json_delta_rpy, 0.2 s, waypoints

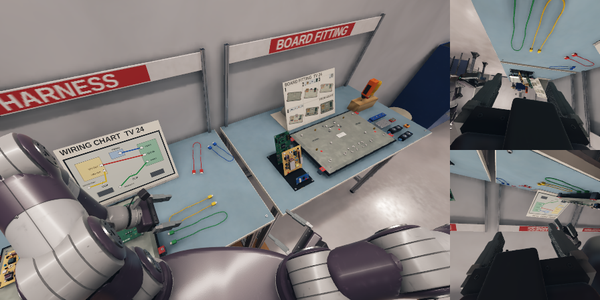R 243 -201 159, 71 69 -13, -68 64 -35, 94. L 287 183 191, 39 -66 -63, 88 47 6, 94. Base. Camera 18 -2 826, 65 -1 -76, -1 -100 0

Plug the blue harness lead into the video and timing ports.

{"right": {"position": {"x": 0.2, "y": -0.5, "z": -0.6}}, "left": {"position": {"x": 0.2, "y": -0.5, "z": -0.4}}}
